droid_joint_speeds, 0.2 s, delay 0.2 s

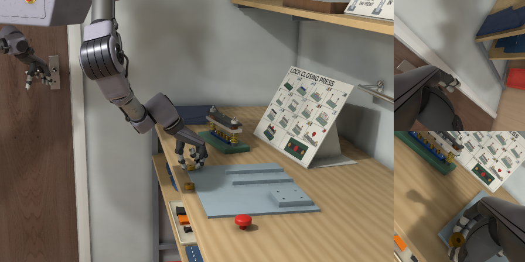R joints -55 27 108 -30 -36 84, 158 -436 25, -1 -1 -100, 80 -60 0, 23, tips 15 28 124, 22 66 126, 5 66 125, -11 40 63, -27 37 57. L joints -34 33 137 11 -63 26, 320 340 175, 0 0 -100, -100 0 0, 96, tips 15 12 123, 26 -105 124, 5 -106 125, -16 -106 122, -40 -102 103. Torso joints 605. Base. Camera -1264 -1224 589, 85 46 -27, 48 -88 1

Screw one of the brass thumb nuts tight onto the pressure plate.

[-0.04, 0.30, 0.33, 0.39, 0.00, -0.54, 0.92, 0.000, 0.000, 0.000, 0.000, 0.000, 0.000, 0.000, 0.000, 0.000, 0.000, 0.000, -0.007, 0.000, 0.000, 0.000, -0.01, 0.03, 0.00, 0.00, 0.02, 0.03, 0.00, 0.000, 0.000, 0.000, 0.000, 0.000, 0.000, 0.000, 0.000, 0.000, 0.000, 0.000, 0.000, 0.000, 0.000, 0.000, 0.000, 0.000, 0.000, 0.00]
